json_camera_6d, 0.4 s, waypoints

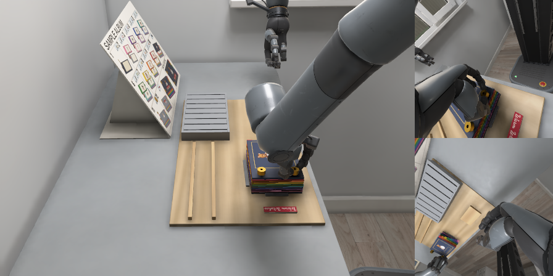R 194 -232 1188, -1 73 -68, 2 68 73, 15, tips 17 31 124, 25 63 125, 6 62 125, -13 40 66. L 182 72 875, 1 85 53, -59 43 -68, 5, tips 17 -30 107, 25 -59 109, 6 -45 63, -14 -43 56. Base. Camera 582, -1 -85 -53
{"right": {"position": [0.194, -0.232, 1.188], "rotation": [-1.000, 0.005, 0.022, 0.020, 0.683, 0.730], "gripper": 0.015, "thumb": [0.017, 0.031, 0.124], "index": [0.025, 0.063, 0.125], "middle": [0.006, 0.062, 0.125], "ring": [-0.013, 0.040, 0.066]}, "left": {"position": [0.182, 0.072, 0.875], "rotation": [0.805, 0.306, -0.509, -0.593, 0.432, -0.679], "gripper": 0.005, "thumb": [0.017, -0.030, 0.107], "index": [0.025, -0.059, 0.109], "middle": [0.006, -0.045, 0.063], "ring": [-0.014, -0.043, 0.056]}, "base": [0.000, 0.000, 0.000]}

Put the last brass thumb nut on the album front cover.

{"right": {"position": [0.196, -0.232, 1.188], "rotation": [-1.000, 0.014, 0.010, 0.017, 0.683, 0.731], "gripper": 0.016, "thumb": [0.017, 0.031, 0.124], "index": [0.025, 0.063, 0.125], "middle": [0.006, 0.062, 0.125], "ring": [-0.013, 0.040, 0.067]}, "left": {"position": [0.184, 0.072, 0.875], "rotation": [0.715, 0.356, -0.601, -0.698, 0.381, -0.606], "gripper": 0.000, "thumb": [0.018, -0.032, 0.107], "index": [0.025, -0.057, 0.108], "middle": [0.006, -0.045, 0.063], "ring": [-0.013, -0.043, 0.056]}, "base": [0.000, 0.000, 0.001]}
